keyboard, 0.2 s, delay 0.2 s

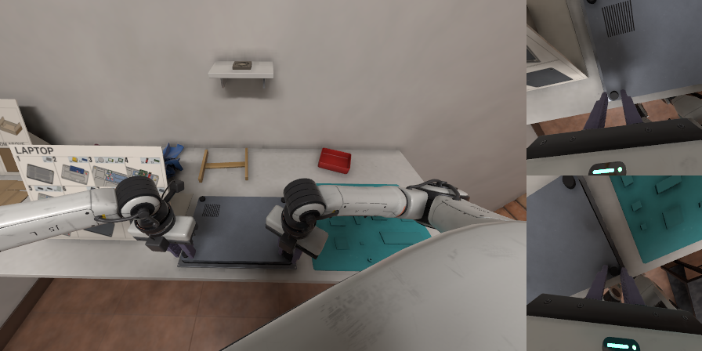R 71 520 187, 0 100 0, 83 0 -56, 31. L -221 521 191, 0 100 0, 100 0 -8, 31. Base. Head -24 47. Camera 1369, 0 73 68, 100 0 0

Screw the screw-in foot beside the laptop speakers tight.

L> r1
